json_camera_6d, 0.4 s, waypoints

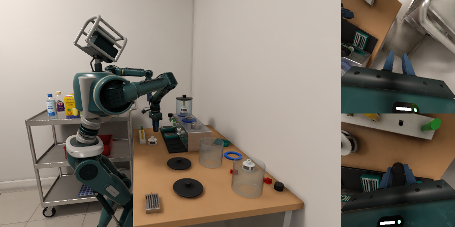R -106 108 1393, 0 97 25, -55 -21 81, 31. L -171 -107 1575, -1 97 24, -50 -21 84, 22. Base. Camera 504, 0 -97 -25
{"right": {"position": [-0.106, 0.108, 1.393], "rotation": [-0.837, 0.132, -0.531, -0.547, -0.208, 0.811], "gripper": 0.031}, "left": {"position": [-0.171, -0.107, 1.575], "rotation": [-0.866, 0.117, -0.486, -0.500, -0.214, 0.839], "gripper": 0.022}, "base": [0.000, 0.000, 0.000]}

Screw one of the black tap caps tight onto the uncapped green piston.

{"right": {"position": [-0.023, 0.001, 1.329], "rotation": [-0.572, 0.204, -0.795, -0.820, -0.145, 0.553], "gripper": 0.020}, "left": {"position": [-0.171, -0.107, 1.575], "rotation": [-0.866, 0.117, -0.486, -0.500, -0.214, 0.839], "gripper": 0.022}, "base": [0.000, 0.000, 0.000]}
